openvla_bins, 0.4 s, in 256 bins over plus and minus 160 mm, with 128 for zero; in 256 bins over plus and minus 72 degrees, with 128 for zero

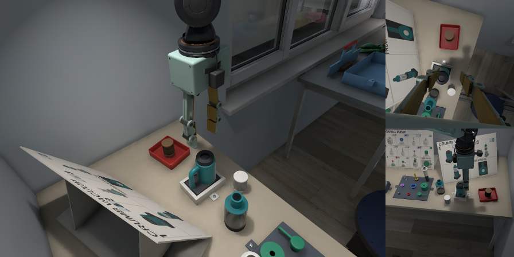R 27 11 655, 6 76 65, 71 -49 51, 72. Camera 608, -8 -76 -64

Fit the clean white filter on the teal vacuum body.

186 161 101 129 142 139 104
